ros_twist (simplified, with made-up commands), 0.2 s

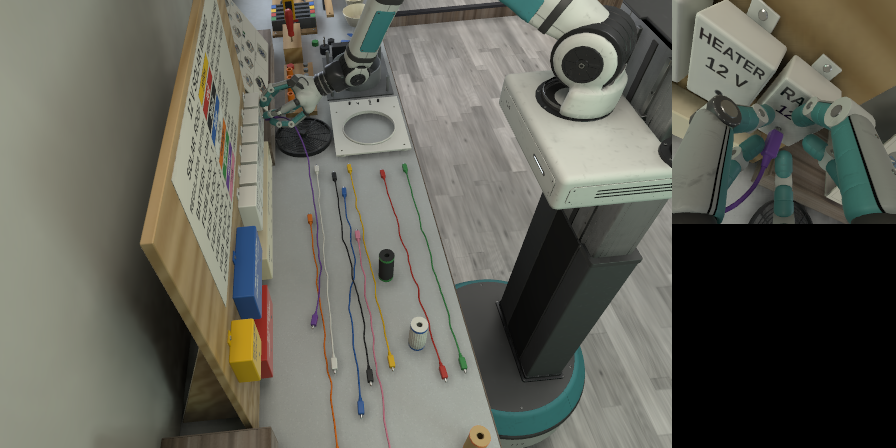R 689 -332 262, 91 1 -41, -12 -95 -28, 38, tips 0 -27 147, 24 -8 146, 16 22 147, -16 22 146, -27 -8 147. Base. Camera 561 767 1059, -1 -65 -76, -100 8 -5

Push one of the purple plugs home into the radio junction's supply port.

twist: {linear: {x: -0.039, y: 0.002, z: -0.011}, angular: {x: 0.00, y: -0.06, z: 0.00}}
gripper: {position: 0.039}
thumb: {thumb_x: 0.000, thumb_y: 0.000, thumb_z: 0.000}
index: {index_x: 0.005, index_y: 0.000, index_z: 0.002}
middle: {middle_x: 0.000, middle_y: 0.000, middle_z: 0.000}
ring: {ring_x: 0.000, ring_y: 0.000, ring_z: 0.000}
little: {little_x: 0.000, little_y: 0.000, little_z: 0.000}
cmd_vel: {linear: {x: 0.000, y: 0.000}, angular: {z: 0.00}}
